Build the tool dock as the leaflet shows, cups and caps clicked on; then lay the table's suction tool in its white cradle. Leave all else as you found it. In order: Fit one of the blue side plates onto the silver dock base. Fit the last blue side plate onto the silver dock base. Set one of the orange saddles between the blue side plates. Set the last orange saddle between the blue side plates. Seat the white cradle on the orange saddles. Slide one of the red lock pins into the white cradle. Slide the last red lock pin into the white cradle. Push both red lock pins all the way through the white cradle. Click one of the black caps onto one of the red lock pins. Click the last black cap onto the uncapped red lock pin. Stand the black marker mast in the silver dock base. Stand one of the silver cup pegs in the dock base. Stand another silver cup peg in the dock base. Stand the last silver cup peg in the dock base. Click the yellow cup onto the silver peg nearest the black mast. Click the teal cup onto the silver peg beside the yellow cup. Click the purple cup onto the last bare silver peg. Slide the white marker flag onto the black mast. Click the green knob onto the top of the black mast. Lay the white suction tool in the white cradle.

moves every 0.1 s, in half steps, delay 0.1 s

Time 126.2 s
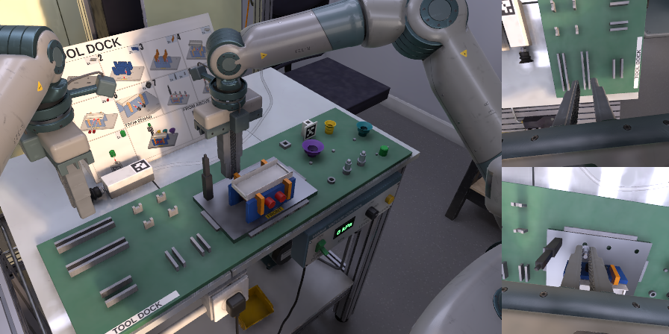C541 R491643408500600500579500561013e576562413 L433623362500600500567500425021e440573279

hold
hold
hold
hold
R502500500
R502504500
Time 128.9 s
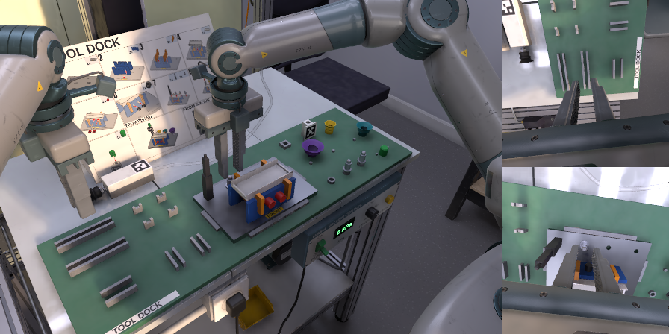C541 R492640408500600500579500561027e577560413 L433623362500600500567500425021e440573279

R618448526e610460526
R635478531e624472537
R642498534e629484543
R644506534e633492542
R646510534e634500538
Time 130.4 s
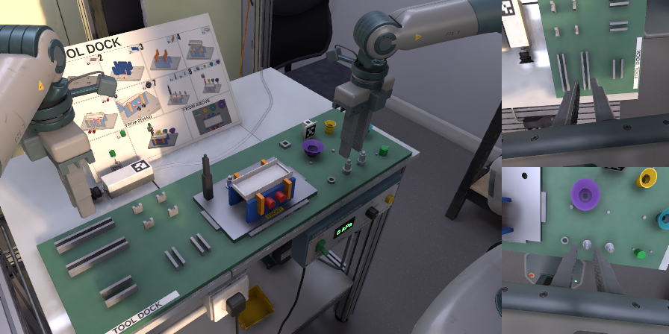C541 R559640424500600500579500561030e643562429 L433622362500600500567500425021e440573279

hold
hold
hold
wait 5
R500514500
R500530500
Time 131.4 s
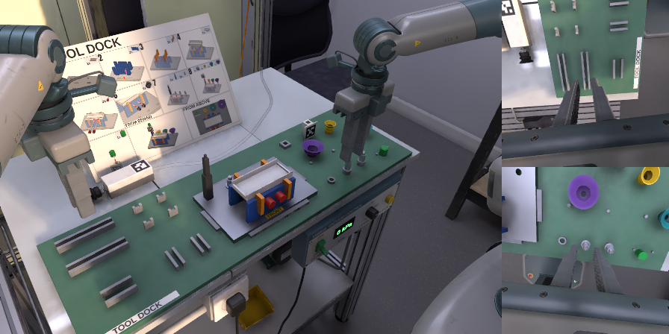C541 R559642424500600500579500561030e644563430 L433622362500600500567500425021e440573279

R500542500
R500542500
R500534500
R502526500
R502516500
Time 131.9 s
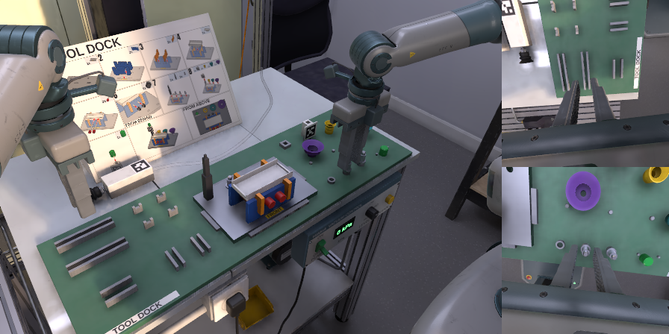C541 R559649424501600500579499561030e642565432 L433623362500600500567500425021e440573279

R502508500
hold
hold
R502498500500500502470
hold
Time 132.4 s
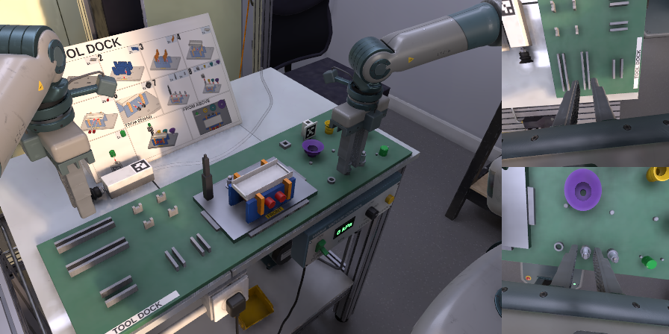C541 R559651424500600500579500561030e642566433 L433622362500600500567500425021e440573279

hold
hold
R502496498
R502478498
R495456497
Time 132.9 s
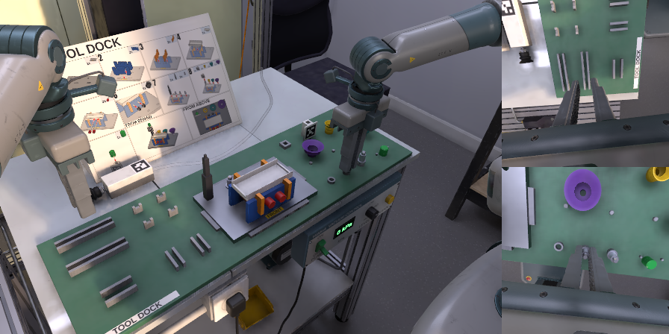C541 R559651425500600500579500561013e642566433 L433622362500600500567500425021e440573279

R471434495e471470483
R439426488e437460478
R406430484e402458474
R381438480e378464475
R366446477e365472473
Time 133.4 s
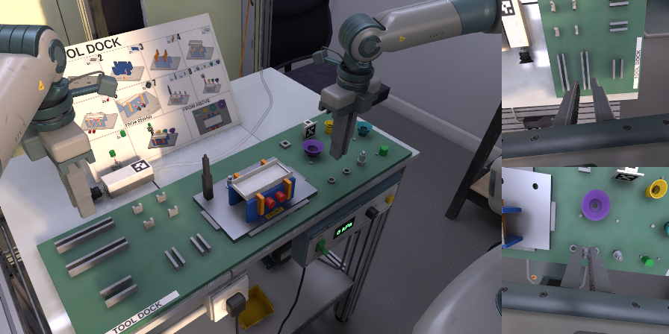C541 R549639423500600500579500561013e636561430 L433622362500600500567500425021e440573279

R362450477e361478471
R360454476e360486467
R360458476e360494463
R360472476e358506464
R362492477e362516465
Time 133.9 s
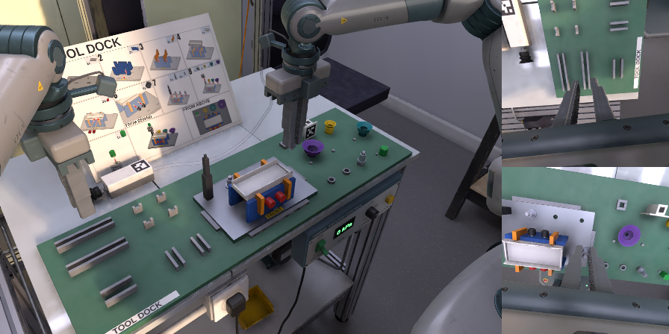C541 R521630419500600500579500561013e609556424 L433623362500600500567500425021e440573279

R387532481
R416568486
R452586492500500502500
R477586498
R494568499
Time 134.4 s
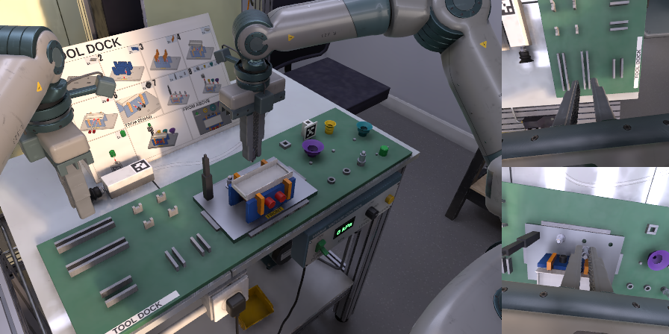C541 R502639416500600500579500561013e588561420 L433623362500600500567500425021e440573279

R500550498
R502528500
hold
hold
hold
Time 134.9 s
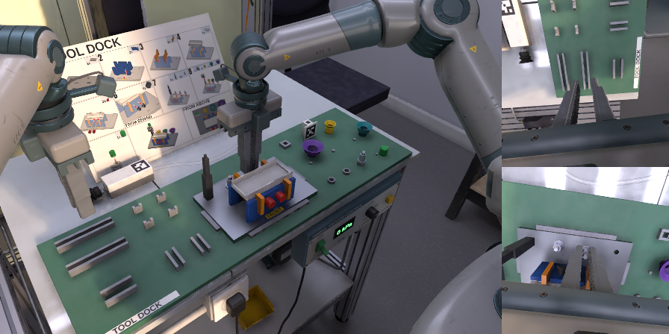C541 R501647416500600500579500561013e586564423 L433623362500600500567500425021e440573279

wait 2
R504502499
R504506499
R504510499
R502510500
R502512500
R502512500
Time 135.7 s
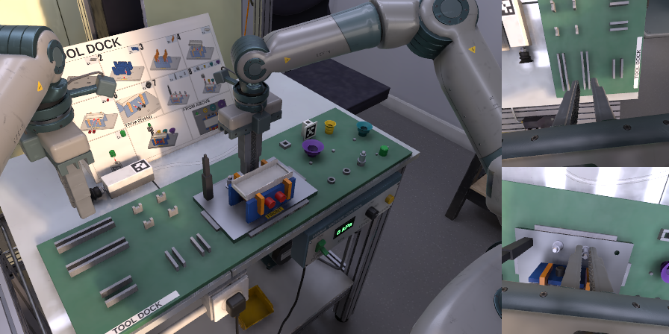C541 R502649416500600500579500561013e586565423 L433623362500600500567500425021e440573279

R502512500
R502510500
hold
hold
hold
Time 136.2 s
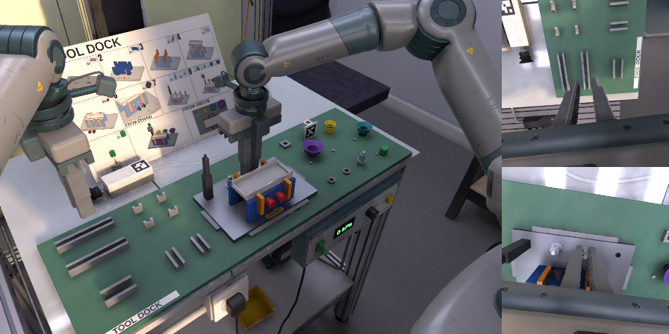C541 R502651416500600500579500561013e585566424 L433623362500600500567500425021e440573279

R504502499500500500514
hold
hold
R502498500
R502494500
R502476498
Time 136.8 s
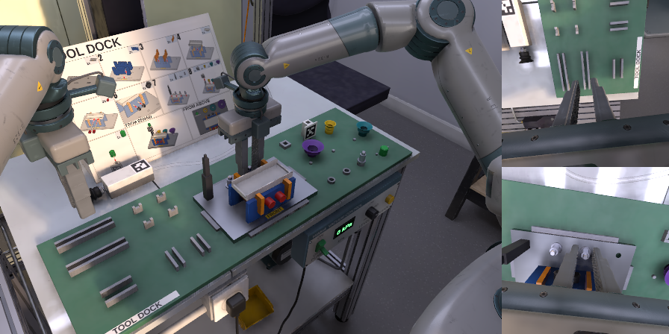C541 R502651416500600500579500561027e585566424 L433623362500600500567500425021e440573279

R504454497
R506428499e509474482
R513408502
R538400510
R570406516500500500503
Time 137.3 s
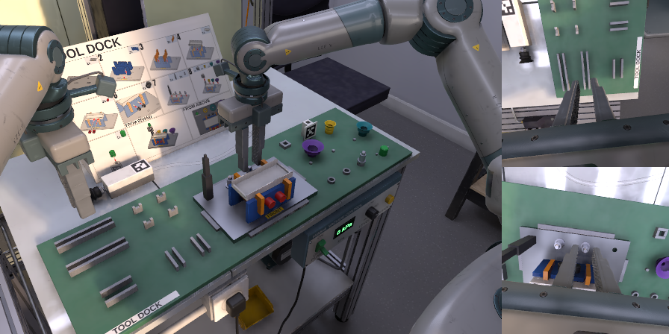C541 R502642416500600500579500561027e587562422 L433623362500600500567500425021e440573279

R602436525
R625466529
R635494531e626492533
R640510533e629500532
R642516532e631508530
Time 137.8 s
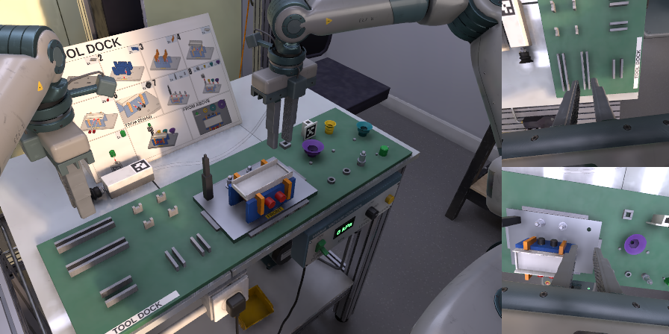C541 R520631421500600500579500561030e606557424 L433622362500600500567500425021e440573279

R642520532e633516530
R644520532e634524525
R642520532e634530521
R635520529e627536517
R626522527e618540514
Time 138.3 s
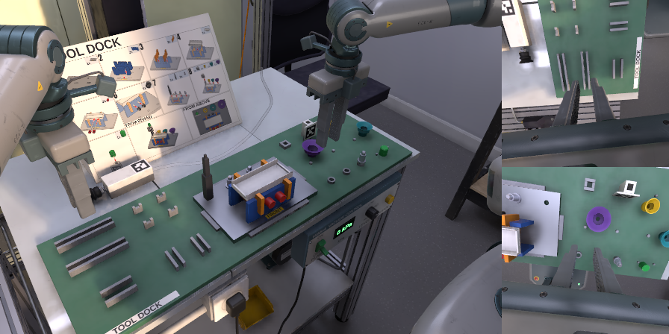C541 R548634427499600500579500561030e634559429 L433623362500600500567500425021e440573279

R608526524e599540511
R586530517e577536509
R555530511
R529528505
hold
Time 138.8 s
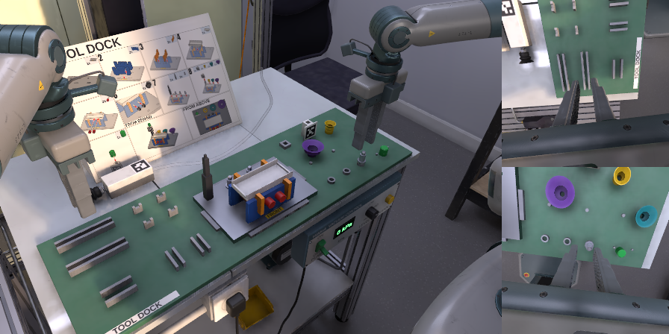C541 R568640432500600500579500561030e653567431 L433622362500600500567500425021e440573279

R506510501
hold
hold
hold
hold
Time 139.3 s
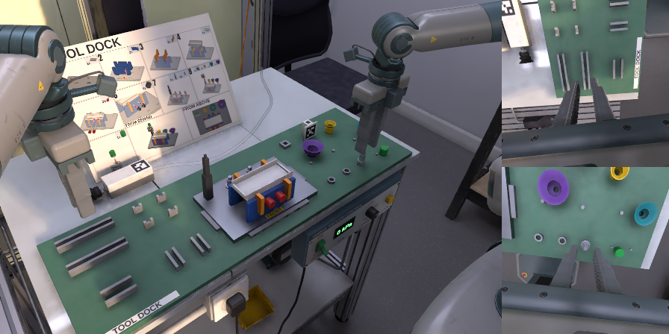C541 R570642432500600500579500561030e655568431 L433622362500600500567500425021e440573279

R500514498
R500528500
R500540500
R500542502e496526521
R500536502e498532523
R502526500e498532523
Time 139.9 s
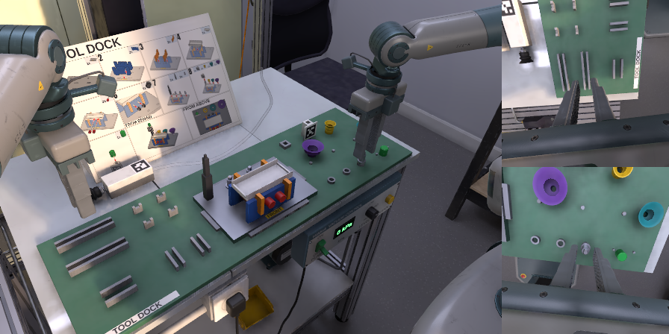C541 R569648432500600500579500561030e654570433 L433622362500600500567500425021e440573279

R502516500
hold
hold
hold
hold
